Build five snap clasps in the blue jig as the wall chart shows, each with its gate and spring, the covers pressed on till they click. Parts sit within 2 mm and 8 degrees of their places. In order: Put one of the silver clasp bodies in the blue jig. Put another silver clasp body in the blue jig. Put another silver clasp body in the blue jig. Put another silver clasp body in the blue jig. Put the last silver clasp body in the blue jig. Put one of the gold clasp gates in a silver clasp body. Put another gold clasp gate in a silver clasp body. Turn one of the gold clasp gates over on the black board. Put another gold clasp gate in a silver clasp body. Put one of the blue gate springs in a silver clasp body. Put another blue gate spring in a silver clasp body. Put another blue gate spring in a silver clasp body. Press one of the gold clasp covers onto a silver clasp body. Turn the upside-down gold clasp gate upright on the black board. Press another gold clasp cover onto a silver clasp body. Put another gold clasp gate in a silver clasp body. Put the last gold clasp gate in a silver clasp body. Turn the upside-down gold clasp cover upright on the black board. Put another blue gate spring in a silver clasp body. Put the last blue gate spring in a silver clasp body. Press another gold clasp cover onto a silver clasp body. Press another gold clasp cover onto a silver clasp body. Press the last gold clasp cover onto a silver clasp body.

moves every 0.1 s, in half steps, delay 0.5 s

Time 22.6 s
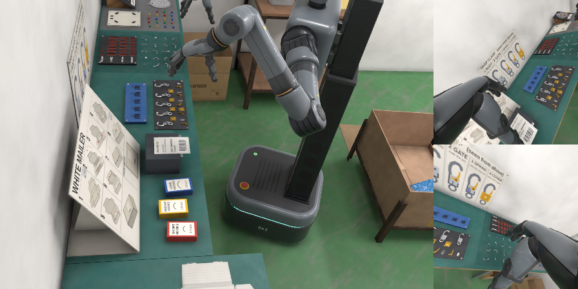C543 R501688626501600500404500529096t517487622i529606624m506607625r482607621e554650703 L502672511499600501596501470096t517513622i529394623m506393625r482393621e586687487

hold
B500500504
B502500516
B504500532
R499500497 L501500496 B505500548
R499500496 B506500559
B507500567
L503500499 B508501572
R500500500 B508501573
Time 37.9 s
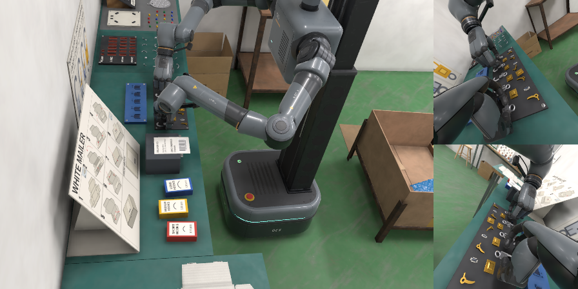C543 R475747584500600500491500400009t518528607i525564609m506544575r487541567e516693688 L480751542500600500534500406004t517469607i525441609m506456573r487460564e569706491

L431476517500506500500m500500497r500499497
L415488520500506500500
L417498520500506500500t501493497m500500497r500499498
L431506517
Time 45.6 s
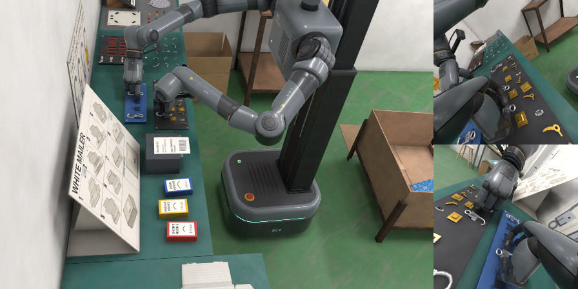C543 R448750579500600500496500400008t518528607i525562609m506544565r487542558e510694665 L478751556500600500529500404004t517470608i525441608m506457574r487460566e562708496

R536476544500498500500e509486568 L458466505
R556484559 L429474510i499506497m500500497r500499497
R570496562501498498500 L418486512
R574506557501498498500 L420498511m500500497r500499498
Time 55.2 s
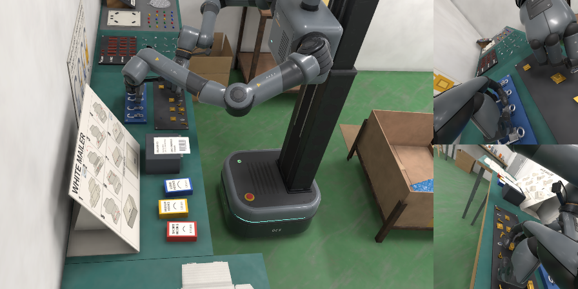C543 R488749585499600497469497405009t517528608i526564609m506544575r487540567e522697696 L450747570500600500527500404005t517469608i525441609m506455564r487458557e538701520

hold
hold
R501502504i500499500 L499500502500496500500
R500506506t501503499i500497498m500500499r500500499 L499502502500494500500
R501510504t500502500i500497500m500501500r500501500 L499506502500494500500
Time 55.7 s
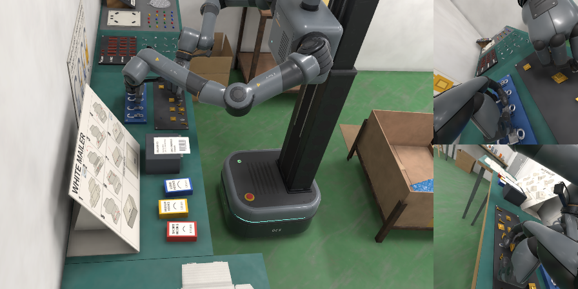C543 R489749584499600497469496405009t517528608i526564609m506544575r487540567e521698695 L450748570500600500527500404005t517469608i525441609m506455564r487458557e538701520

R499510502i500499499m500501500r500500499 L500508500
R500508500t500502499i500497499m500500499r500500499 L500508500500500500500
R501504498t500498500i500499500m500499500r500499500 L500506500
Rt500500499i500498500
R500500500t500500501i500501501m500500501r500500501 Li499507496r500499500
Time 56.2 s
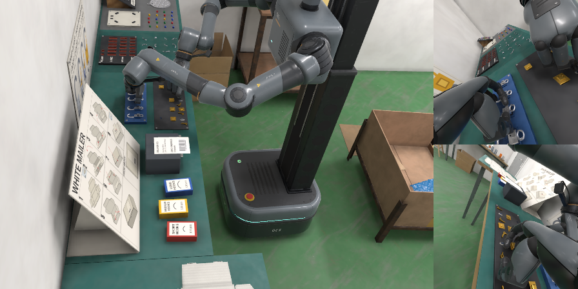C543 R489750585499600497469496405007t517529607i525563608m506544574r487540566e522698696 L450748570500600500530500405005t517469608i525441609m506455564r487458557e538702520

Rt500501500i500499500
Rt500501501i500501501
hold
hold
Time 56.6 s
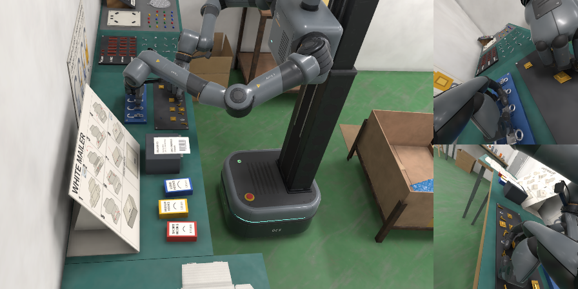C543 R489752585499600497469496405005t517530607i525560608m506544574r487540566e522699696 L449750570500600500531500405005t517469608i525441609m506455564r487458557e538702520

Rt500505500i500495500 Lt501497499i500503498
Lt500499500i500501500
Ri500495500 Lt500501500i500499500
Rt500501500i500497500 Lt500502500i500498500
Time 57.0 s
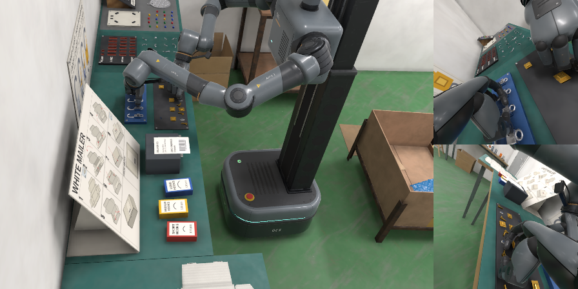C543 R488752585499600497469496405005t517531608i525561609m506544575r487540567e522699696 L449750571500600500531500405005t517469608i525441609m506455564r486457557e538702520

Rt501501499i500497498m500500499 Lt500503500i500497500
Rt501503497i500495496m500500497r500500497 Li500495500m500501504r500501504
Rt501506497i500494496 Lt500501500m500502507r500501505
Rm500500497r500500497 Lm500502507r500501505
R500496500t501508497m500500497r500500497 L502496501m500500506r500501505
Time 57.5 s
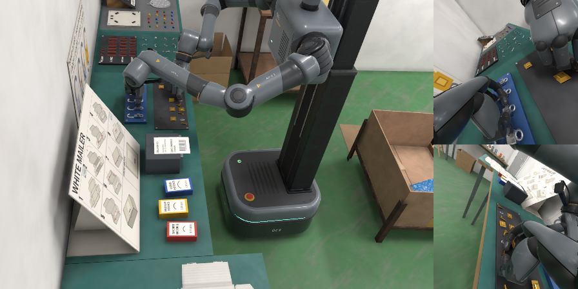C543 R488752585499600497469496405000t517534608i525557610m506544575r487540567e522699696 L449750571500600500531500405005t517469608i525441609m506455564r486457557e538702520

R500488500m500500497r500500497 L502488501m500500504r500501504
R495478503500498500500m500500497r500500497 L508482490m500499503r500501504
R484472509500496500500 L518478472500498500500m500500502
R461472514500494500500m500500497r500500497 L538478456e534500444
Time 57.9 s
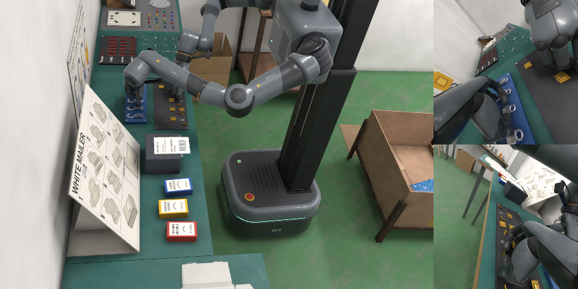C543 R488752585499600497469496405001t517533608i525556609m506544573r487540565e522699696 L449750571500600500531500405009t517472608i525437609m506456567r487458560e538702520

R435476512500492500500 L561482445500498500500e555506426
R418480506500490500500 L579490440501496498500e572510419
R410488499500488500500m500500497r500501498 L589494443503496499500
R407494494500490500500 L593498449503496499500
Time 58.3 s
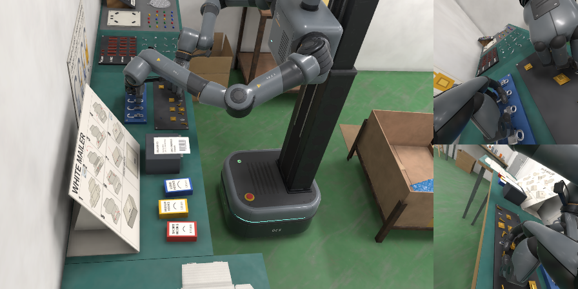C543 R488749585499600497469496405000t516534608i525556609m506544569r487540561e522697696 L450747570500600500531500405009t517472608i526436609m506456574r487459565e539702519

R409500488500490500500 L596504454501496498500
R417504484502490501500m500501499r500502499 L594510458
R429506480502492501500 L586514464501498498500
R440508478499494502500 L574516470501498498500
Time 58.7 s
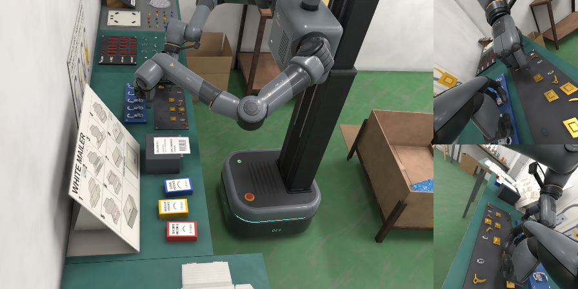C543 R476744587499600496475496403000t516534608i525556609m506544566r487540558e519692694 L462744559499600500533500406009t517472608i526436609m506456575r487459566e550703504

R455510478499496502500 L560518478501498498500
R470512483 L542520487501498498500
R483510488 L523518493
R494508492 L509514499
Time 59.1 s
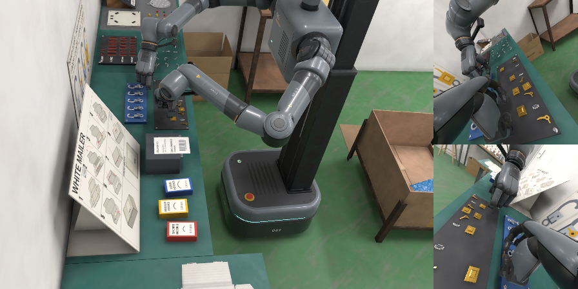C543 R456744585500600496483497402000t516534608i525556609m506544564r487542557e513692681 L482744548499600500535500406009t517472608i526436609m506456575r487459566e569704490

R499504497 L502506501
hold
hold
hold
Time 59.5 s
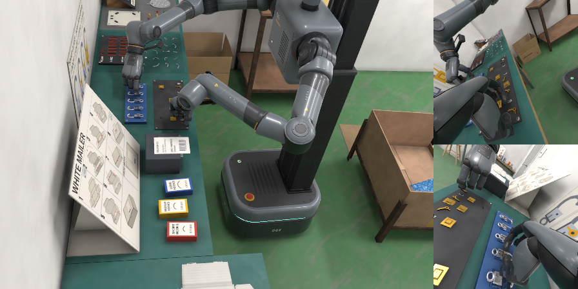C543 R446746580500600496486496401000t516534608i525556609m506545563r486543556e510692669 L495748543499600500537501407009t517472608i526436609m506456575r487459566e583703484

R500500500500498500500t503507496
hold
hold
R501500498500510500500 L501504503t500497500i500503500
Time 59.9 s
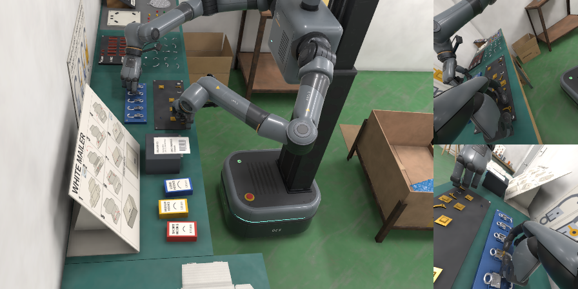C543 R445747579500600496486496401000t516534608i525556609m506545563r486543556e510693667 L497749543500600500537500407009t517472608i526436609m506456575r487459566e584703484

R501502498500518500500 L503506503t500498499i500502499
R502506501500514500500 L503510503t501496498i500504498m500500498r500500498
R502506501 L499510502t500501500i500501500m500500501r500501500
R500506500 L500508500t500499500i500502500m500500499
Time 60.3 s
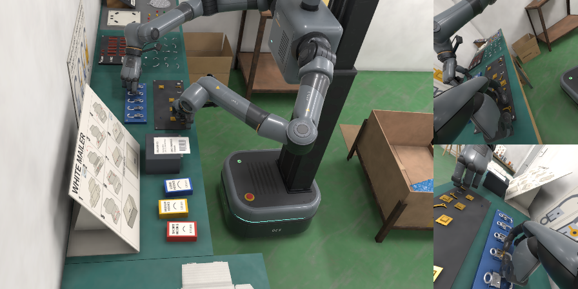C543 R445747579500600496487496401001t517534608i525557609m506545563r486543556e510693667 L496749543500600500537500407009t517472608i526436609m506456575r487459566e584703484

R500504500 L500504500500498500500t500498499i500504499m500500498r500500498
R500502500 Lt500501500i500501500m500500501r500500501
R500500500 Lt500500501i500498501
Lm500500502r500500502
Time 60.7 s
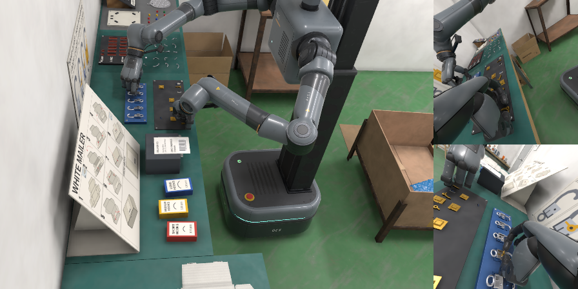C543 R445748579499600497478497402001t517534608i525557609m506545563r486543556e510693669 L497751544500600500537500407005t518469607i525439608m506456574r487459566e584703484

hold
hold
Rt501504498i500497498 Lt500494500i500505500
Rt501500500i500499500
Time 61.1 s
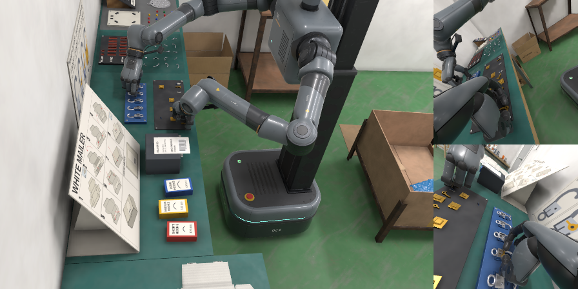C543 R445749579499600497478496402001t517534608i525557609m506545563r486543556e510694669 L497752544500600500538500408004t518469607i525441608m506457574r487460565e584704484

Rt500499500i500501500 Li500505500
Rt500498500i500502500 Lt500500499i500503500
Rt499497500i500503500 Lt501499498i500503498m500500499
Rt500498500i501504500m500499504r500499504 Lt501497497i500504497m500500497r500500497
Rm500500506r500497506 Lt501494497i500505496
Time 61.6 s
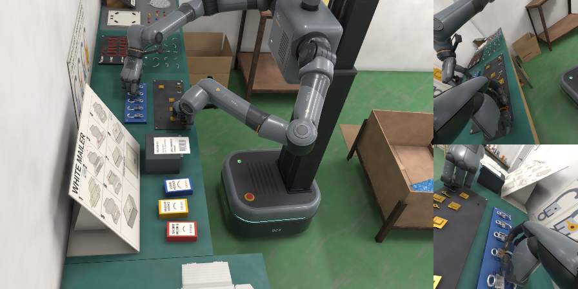C543 R445749579499600496478496402001t517534608i525557609m506545563r486543556e510694669 L497752544500600500538500408002t517467608i525441609m506456575r487460567e584704484

Rm500500506r500498507 Lm500500497r500500497
R500496500m500500506r500499506 L500496500i500506497m500500497r500500497
R500488500m500500505r500500505 L500488500m500500497r500500497
R504482501500510500500m500499504e499488515 L494478500500502500500m500500497r500500497
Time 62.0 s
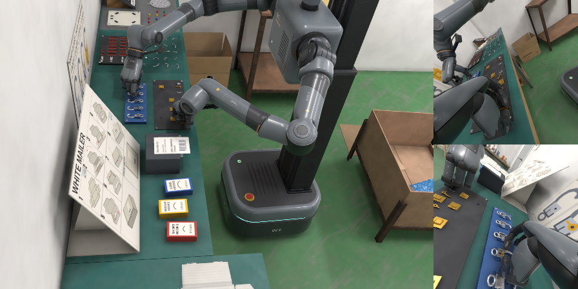C543 R445749579499600496478496402004t517531608i525559609m506545564r486543556e510694669 L497752544500600500538500407000t517466608i525443609m506456575r487460567e584704484

R510482501500528500500e500482530 L484472503
R525486500502546501500e506500538 L466472507500504500500m500500497r500500497
R542486495502560501500m500500501e516522541 L445474513500506500500
R554488491500570500500e519534532 L428480518500506500500
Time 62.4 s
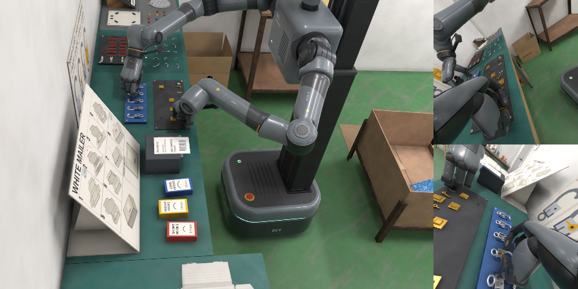C543 R445748579499600497478496402005t517531608i525561609m506544571r487541564e510693669 L497751544500600500538500408000t517466607i525443609m506456570r487460563e584704484

R562492491500576500500 L420486519498506499500m500500497r500499498
R569496490500578500500 L415492522498506499500
R572498488500578500500 L414496524500506500500
R572502486500578500500 L416500524499506502500m500499499r500498499
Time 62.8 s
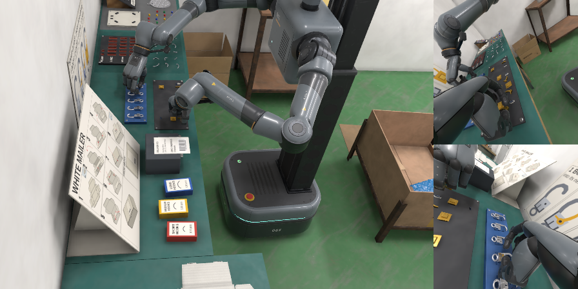C543 R449745579499600498455498411005t517531608i525561609m506544574r487540566e511692674 L491746545500600500536500407000t517466607i525443609m506456567r487460559e580703485

R575506483503578499500e500532439 L418502523499504502500
R575510483503576499500e497520429 L427506524499504502500
R569510483503570499500e503522423 L437508523499504502500
R559514482503562499500e511528424 L448508523
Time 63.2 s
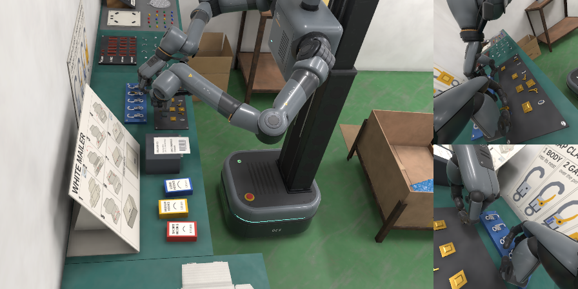C543 R463743577499600499414498448005t517531608i525561609m506544575r487541567e514699678 L474743549501600500531500405000t517466607i525443609m506456564r487459557e563704494

R546518482503552499500e515528431 L459510520499502502500
R535518484503536499500 L473512516
R522516486501518498500 L484510511
R511512491 L491506508
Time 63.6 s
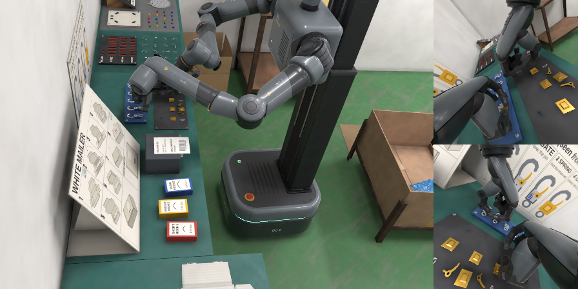C543 R478745574499600499400499503005t517531608i525561609m506544575r487541567e514706667 L457744555501600500527500404000t517466607i525443609m506455563r486457556e547702507

hold
L500502500499500502500
hold
hold
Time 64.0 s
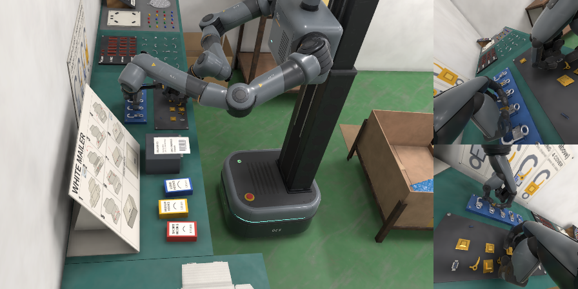C543 R487748571500600500406500535005t517531608i525561609m506544575r487541567e517712653 L449747559501600500526500403000t517466607i525443609m506455563r486457556e539699517

R500500500
L502498501
hold
hold
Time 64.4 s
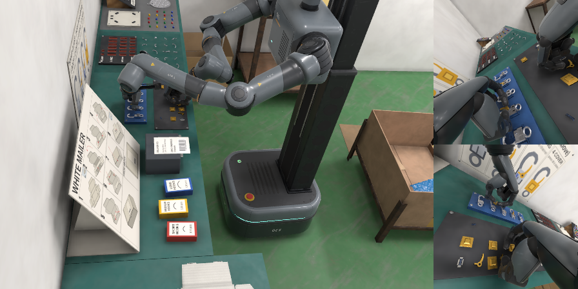C543 R488749570500600500407500536005t517531608i525561609m506544575r487541567e518713651 L448747559500600500526500403000t517466607i525443609m506455563r486457556e538699518

hold
R504504501 L500502500500496500500
R507508504 L500502500500492500500
R505512504 L502504501500494500500
R501512503 L502506501
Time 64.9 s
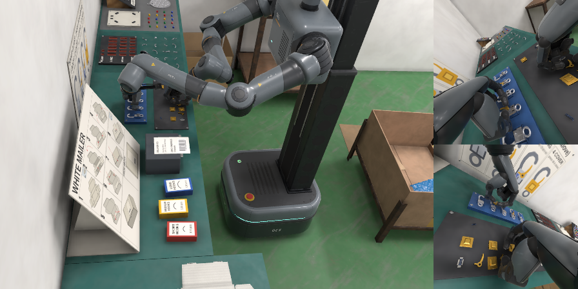C543 R488749570500600500407500536005t517531608i525561609m506544575r487541567e518713651 L449747559500600500526500403000t517466607i525443609m506455563r486457556e538699518

R500510500 L500508500
R500506500 L500506500
R500502500
hold
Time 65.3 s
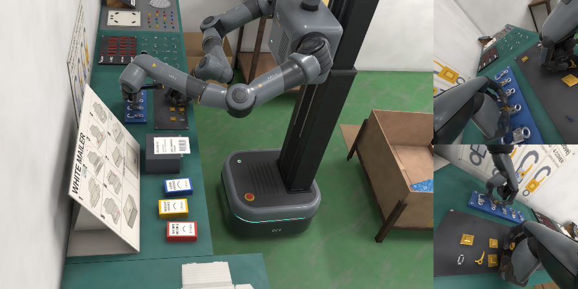C543 R489750570500600500407500536005t517531608i525561609m506544575r487541567e518713652 L449748559500600500529500404000t517466607i525443609m506455563r486457556e539700517

L500500500
hold
hold
Rt500503500i500497500 Lt502495498i500505497
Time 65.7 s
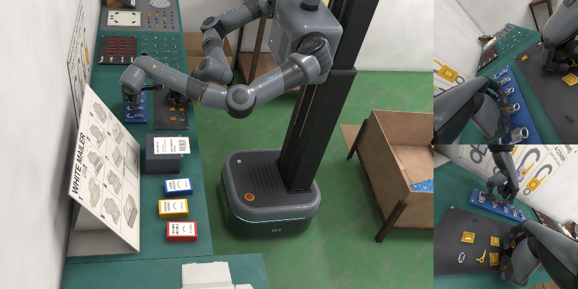C543 R489752570500600500407500536005t517531608i525561609m506544575r487541567e519714652 L449749559500600500530500405000t517466607i525443609m506455563r486457556e539700517

Rt500505500i500495500 Lt501498499i500502499
Ri500495500 Lt500501500i500499500
Rt500504500i500494500 Lt500502500i500498500
Rt500499499i500499499 Li500497500
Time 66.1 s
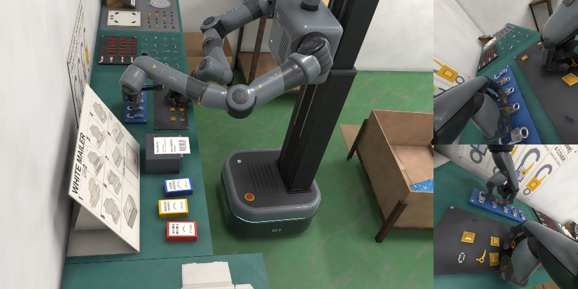C543 R489752570500600500407500536005t517531608i525561609m506544575r487541567e519714652 L449749559500600500530500405000t517466607i525443609m506455563r486457556e539701517

Rt501501498i500497497m500500499r500500499 Lt500502500i500496500m500501503r500501503
Rt501504497i500495496m500500497r500500497 Lm500501507r500501505
Rt501506497 Lm500501509r500501505
Ri500494497m500500497r500500497 L500498500m500500506r500501505
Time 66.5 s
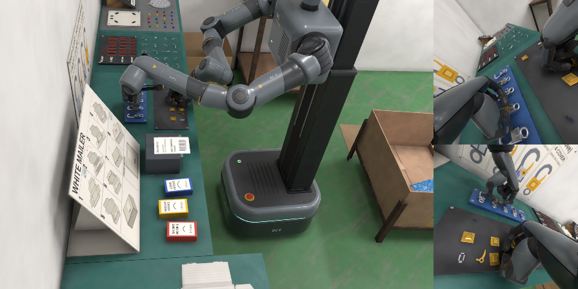C543 R489752570500600500407500536000t517534608i525558610m506544575r487541567e519714652 L449749559500600500530500405001t517466607i525443609m506455563r486457556e539701517

R500492500t501507497m500500497r500500497 L500492500m500500505r500501505
R499484504500496500500m500500497 L501484498r500501505
R492478516500484500500m500500497r500500497 L504482493500508500500
R483476530500468500500 L509482486500520500500
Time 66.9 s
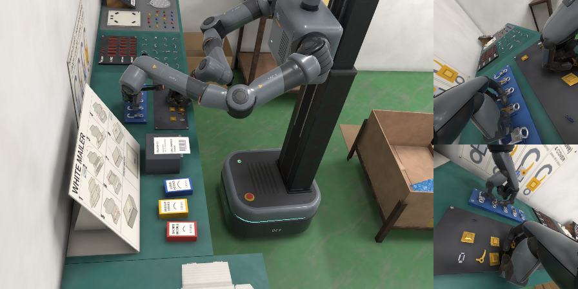C543 R489752570500600500407500536000t517533607i525557609m506544573r487541565e519714652 L449749559500600500530500405004t517468607i525439609m506457568r487458560e539701517

R469476540500450500500m500500497r500500497e484468585 L517482482500530500500
R456478544501436498500e487456601 L525484477501536498500
R445482538501430498500t501504499i500496499m500500497r500501498e494454599 L534490474501542498500
R440486528500428500500t501502500i500498500m500500497 L540494476501546498500
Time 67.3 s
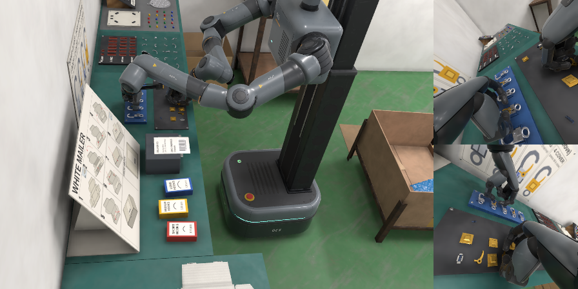C543 R488750571500600500406500533000t517533607i525557609m506544569r487541561e518713653 L449747559500600500529500404005t517469607i525438609m506457574r487459566e539700517

R437492517500426500500t500501503i500499503m500500509r500499509 L541496478501550498500
R435496510499426497500t500502502i500499502 L542498481499550497500
R440498503499434497500t500503501 L539502486499544497500
R464498500498462499500t500501499 L523502493499526497500
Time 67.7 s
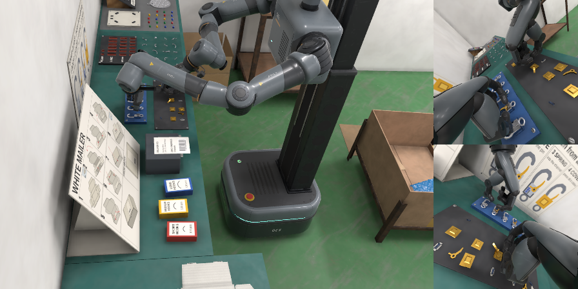C543 R481745580500600500400500494000t518539605i524552606m506544566r487541558e515707669 L453744554500600500506500400005t517469607i525438609m506457575r487460567e538697517

Rt500502498i500497498m500500498r500501498
Rm500500497r500500497 L503500499500500500500
Rt500502499m500500497r500500497
Rm500500497r500500497
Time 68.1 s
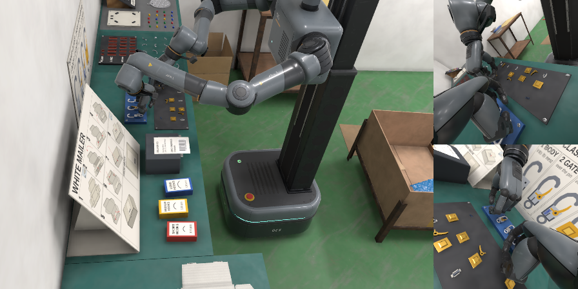C543 R467744583501600501417501444000t518539608i524551609m506543574r487540566e516699683 L462743550499600500470500405005t517469607i525438609m506457575r487460567e538696516

Rm500500497
R502498501500496500500i500499499m500500498 L500498500500502500500t500499500i500502500
R505496504500486500500t500498500i500503500m500500501r500500501 L502496501500506500500t501498499i500503499r500500499
R514494509500470500500t500493501i501509501m500500504r500500504 L506496502500510500500t500499500i500502500r500501500
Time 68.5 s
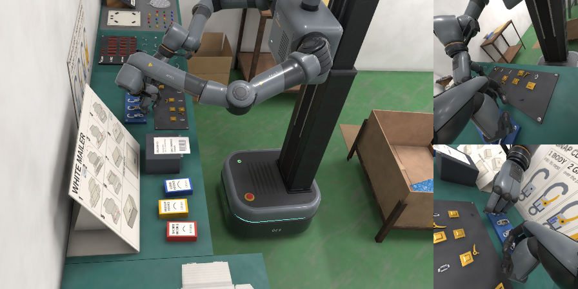C543 R465743583501600500424501435000t517540607i524551609m506544572r487540565e515696684 L464743549500600500463500407005t517469607i525438609m506457575r487460567e538696516

R530494518500452500500t500492500i501510500m500500505 L512498502500516500500i500501500r500501500
R545496530500438500500r500500503 L518504502500522500500t500498499i500502499m500500499r500500499
R557502538501428498500t500497500 L524510504500528500500t500498500i500502500m500499500r500499500
R562508542499426497500 L526514505499528497500i500502500
R561512539499428497500 L524516504499526497500t500500501i500500501m500500501r500500501
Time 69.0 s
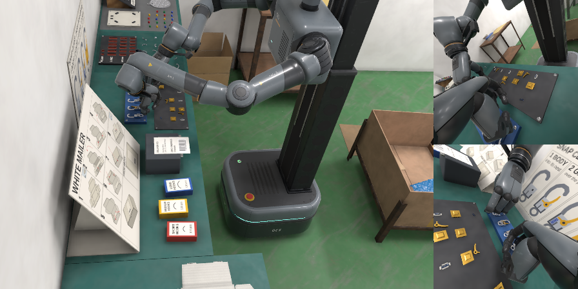C543 R465743583501600500427501432000t517539607i524551608m506544570r487540562e515696685 L464743549500600500462500408003t517468607i525440609m506457575r487460567e538696516

R554516535501436498500 L520518503500522500500t500499500i500501500
R544520527501446498500 L516518501500518500500t500499500i500499500e501500496
R530522518499462497500 L513514500500512500500e500494494
R517522512501480498500 L506512500500506500500e497494497
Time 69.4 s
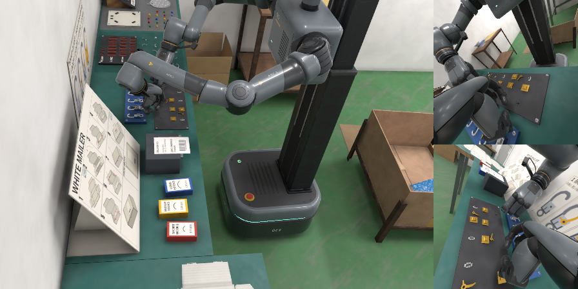C543 R474743589500600501462501407004t517532607i525561608m506544575r487540566e518691694 L468744550499600500448500415001t517466607i525442608m506457574r487460566e538696516

R509516505 L504508501e499496497
R504508501 L502504501500502500500
hold
hold
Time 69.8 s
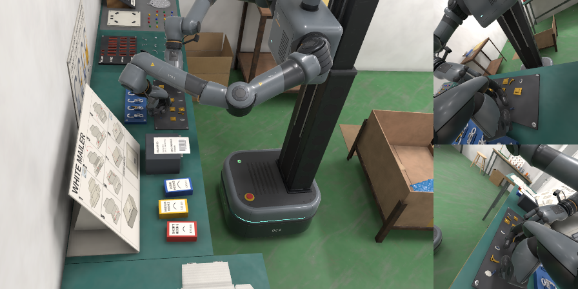C543 R485746596499600500509500400005t517531608i525561608m506544575r487540566e521689699 L472748550500600500434500425000t517465607i525443609m506456575r487460567e538698516

hold
hold
hold
hold
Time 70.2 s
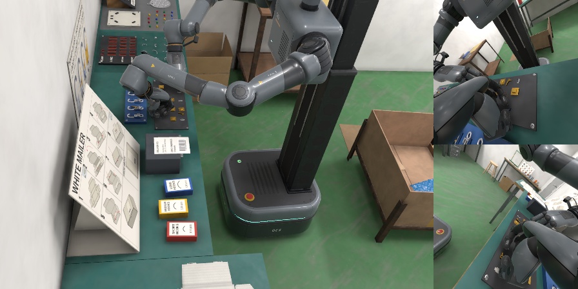C543 R487749598500600500517500402005t517531608i525561608m506544575r487540566e521690699 L473750550500600500432500427000t517465607i525442609m506456575r487460567e538697516

R499502502500498500500
R499506502
R499508502
R502508501
R502506501
R500506500
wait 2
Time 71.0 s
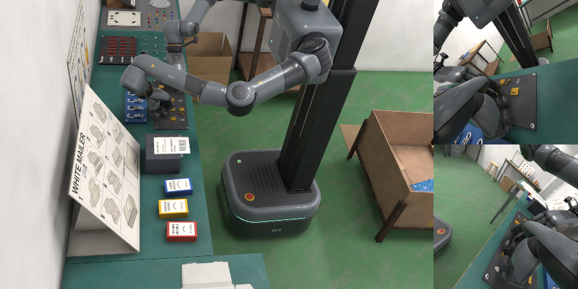C543 R487750598500600500518500402005t517531608i525561608m506544575r487540566e521690699 L473750551500600500431500427000t517465607i525442609m506456575r487460567e538697516

hold
Rt500507500i499496500
hold
Ri499496500
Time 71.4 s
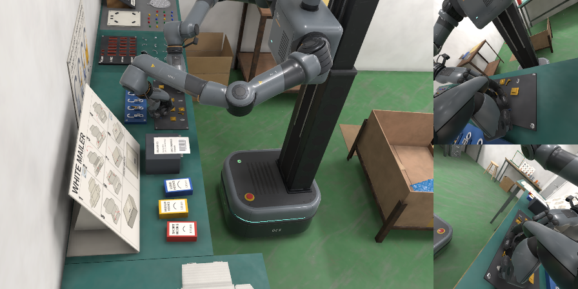C543 R487752598500600500518500402005t517531608i525561608m506544575r487540566e522691699 L473750551500600500431500427000t517465607i525442609m506456575r487460567e538697516

Rt501499500i500499500
Rt501501498i500498498
Rt501503497i499496497m500500497r500500497
Rt501506497i500495497
Rm500500497r500500497
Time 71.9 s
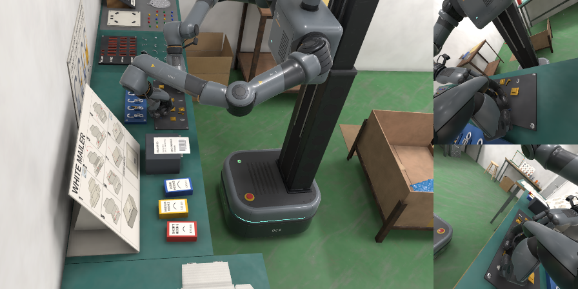C543 R487752598500600500518500402000t517536608i525559609m506544575r487540566e522691699 L473750551500600500431500427000t517465607i525442609m506456575r487460567e538697516

R500494500m500500497r500500497
R500488500m500500497r500500497
R493478496500502500500m500500497r500500497
R480470489500508500500m500500497r500500497
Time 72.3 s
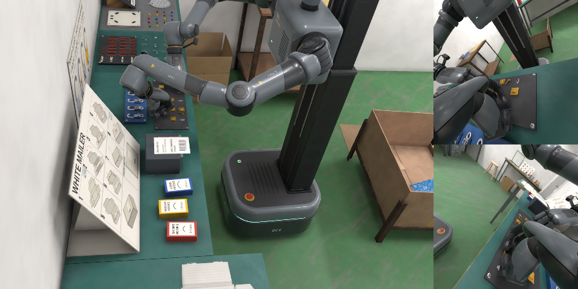C543 R487752598500600500518500402000t517535607i525558608m506544574r487540566e522691699 L473750551500600500431500427000t517465607i525442609m506456575r487460567e538697516

R460470476500512500500
R437476462500516500500m500500497r500501497
R423484453500516500500
R417490446500516500500m500500497e466498432
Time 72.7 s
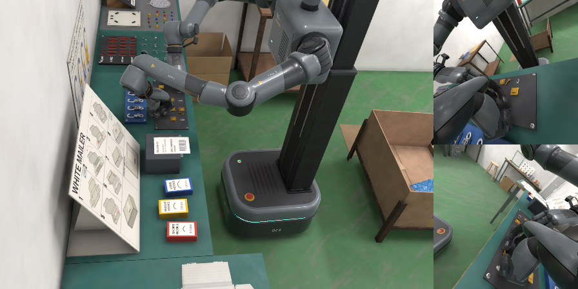C543 R487751598500600500518500402000t517535607i525558608m506544570r487540562e522690699 L473750551500600500431500427000t517465607i525442609m506456575r487460567e538697516

R416496444499516502500m500501498r500501499e468496426
R416500444499516502500
R422504444499516502500
R431508447501514503500
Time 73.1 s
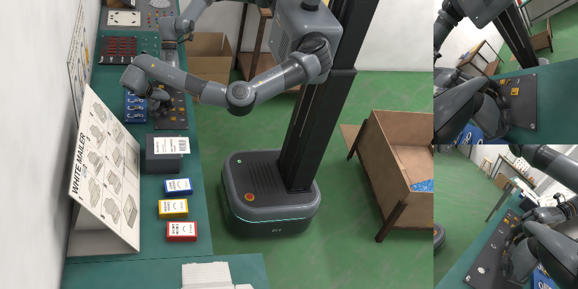C543 R479745593500600500510500400000t517535608i525558608m506544567r487541559e518689694 L473750551500600500431500427000t517465607i525442609m506456575r487460567e538697516

R446510454501512504500
R458512461499510504500
R472512471499506502500
R484510480
